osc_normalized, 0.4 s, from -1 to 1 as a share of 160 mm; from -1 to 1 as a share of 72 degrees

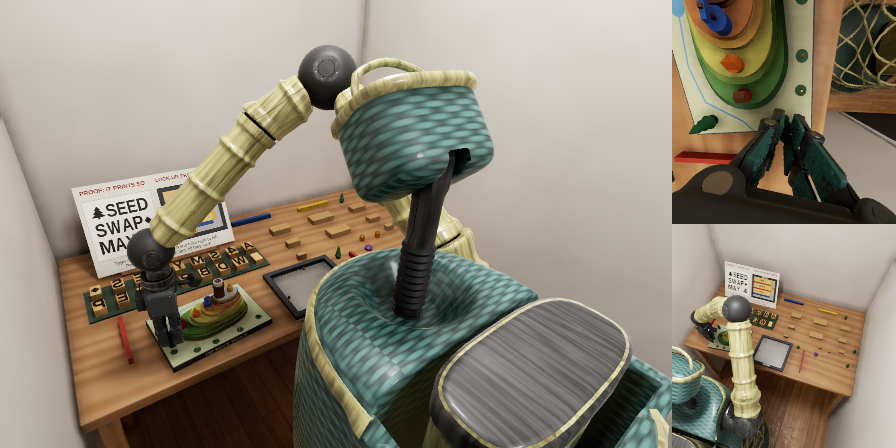R 503 244 72, -1 0 -100, -96 27 1, 11. Base. Camera -219 348 740, 69 -54 -49, -59 -80 5

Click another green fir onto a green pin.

[0.000, 0.000, -0.011, 0.000, 0.000, 0.000, 0.99, 0.000, 0.000, 0.000]
